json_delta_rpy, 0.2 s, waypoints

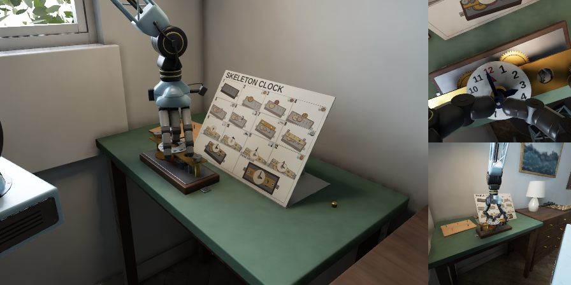R 586 -19 106, 0 0 -100, -64 -77 0, 7, tips 0 -17 157, 30 96 176, 0 13 159, -30 95 176. Base. Camera -81 -659 494, 74 54 -40, 59 -80 0

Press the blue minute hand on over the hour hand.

{"arm": {"position": {"x": -0.2, "y": -1.1, "z": -7.6}, "rotation": {"roll": 0.5, "pitch": 0.1, "yaw": 0.0}, "grip": 0.00, "thumb": {"thumb_x": 0.0, "thumb_y": 7.0, "thumb_z": -2.8}, "index": {"index_x": 0.0, "index_y": -0.2, "index_z": 0.1}, "middle": {"middle_x": 0.0, "middle_y": -13.2, "middle_z": -5.5}, "ring": {"ring_x": 0.0, "ring_y": 0.1, "ring_z": -0.1}}, "base": {"forward": 0.3, "left": 0.0, "turn_left": 0.0}}
